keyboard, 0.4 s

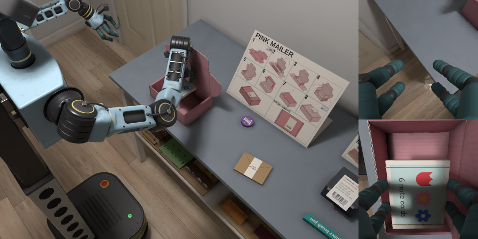R -41 1063 989, -5 100 6, 75 0 66, 79, tips 19 -48 131, 19 48 131, -19 47 132, -19 -48 131. L -342 1014 1271, 59 81 5, 9 0 -100, 39, tips 19 28 131, 19 -28 131, -19 -28 131, -19 28 131. Base. Camera 1981, -3 80 60, 100 4 0

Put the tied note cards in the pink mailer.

R> f23 s2 x15
